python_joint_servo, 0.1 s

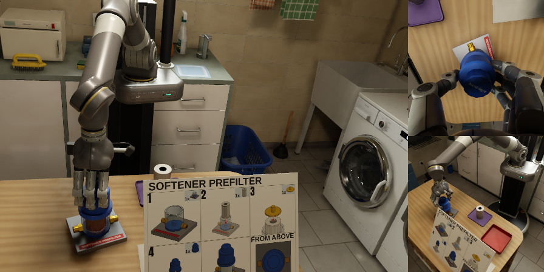R joints 30 47 7 70 -27 75 -24, 669 -298 149, 0 0 -100, 94 -33 0, 70, tips 0 -45 176, 30 40 178, 0 49 178, -30 37 177. Torso joints 775. Camera 1481 -434 814, -76 42 -49, 42 90 13
arm.servo_j([0.527, 0.818, 0.126, 1.222, -0.468, 1.301, -0.417])
arm.gripper.move(0.070)
arm.move_thumb(0.000, -0.045, 0.176)
arm.move_index(0.030, 0.040, 0.178)
arm.move_middle(0.000, 0.049, 0.178)
arm.move_ring(-0.030, 0.037, 0.177)
torso.move(0.775)

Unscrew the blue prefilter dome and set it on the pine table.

arm.servo_j([0.575, 0.829, 0.212, 1.213, -0.542, 1.314, -0.836])
arm.gripper.move(0.056)
arm.move_thumb(0.000, -0.021, 0.170)
arm.move_index(0.030, 0.029, 0.176)
arm.move_middle(0.000, 0.029, 0.175)
arm.move_ring(-0.030, 0.030, 0.176)
